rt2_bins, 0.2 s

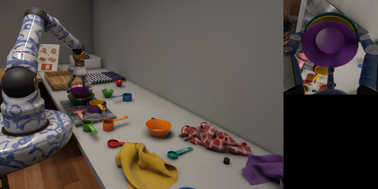R 381 408 104, 0 -5 -100, 100 1 0, 135, tips 0 -78 147, 64 36 147, -65 36 147. Base. Camera 61 -806 503, 50 80 -33, 85 -52 4

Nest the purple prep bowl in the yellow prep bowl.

0 128 128 117 128 128 128 41 128 127 128 128 128 128 127 128 127 128 128 128
